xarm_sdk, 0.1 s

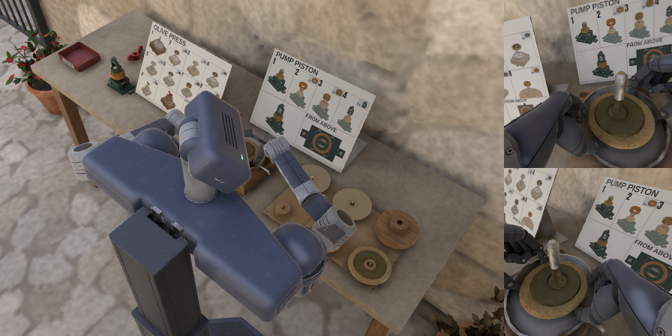R 511 239 71, -14 40 -91, 94 33 0, 34, tips 15 13 124, 15 80 125, 6 44 74, -10 40 66, -21 39 59. L 465 361 71, 14 -40 -91, -94 -34 0, 34, tips 15 -14 124, 15 -81 126, 6 -44 74, -10 -40 66, -21 -39 60. Base. Camera -357 -465 1315, 49 42 -76, 65 -76 0
right.set_servo_cartesian([510.9, 239.2, 71.1, 179.9, -25.0, 109.6])
right.set_gripper_position(297)
right.move_thumb(15.1, 13.2, 124.4)
right.move_index(14.8, 79.9, 125.1)
right.move_middle(6.2, 43.7, 73.9)
right.move_ring(-9.7, 40.2, 65.9)
right.move_little(-21.3, 39.2, 59.4)
left.set_servo_cartesian([465.0, 360.5, 71.0, 179.8, -25.0, -70.3])
left.set_gripper_position(300)
left.move_thumb(15.1, -13.6, 124.5)
left.move_index(15.0, -81.3, 125.6)
left.move_middle(6.4, -43.6, 74.0)
left.move_ring(-9.7, -40.2, 65.8)
left.move_little(-21.3, -39.1, 59.7)
base.move(0.0, 0.0, 0.0)

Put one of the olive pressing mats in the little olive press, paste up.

right.set_servo_cartesian([511.8, 235.1, 71.4, 179.8, -25.0, 109.7])
right.set_gripper_position(311)
right.move_thumb(15.6, 12.3, 124.4)
right.move_index(14.9, 80.2, 125.1)
right.move_middle(6.1, 43.8, 74.0)
right.move_ring(-9.7, 40.3, 65.7)
right.move_little(-21.2, 39.2, 59.5)
left.set_servo_cartesian([463.9, 364.6, 71.1, 179.8, -25.0, -70.3])
left.set_gripper_position(302)
left.move_thumb(14.9, -13.2, 124.4)
left.move_index(15.1, -81.7, 125.6)
left.move_middle(6.4, -43.7, 74.1)
left.move_ring(-9.8, -40.2, 66.1)
left.move_little(-21.2, -38.9, 59.6)
base.move(-0.1, 0.0, 0.0)
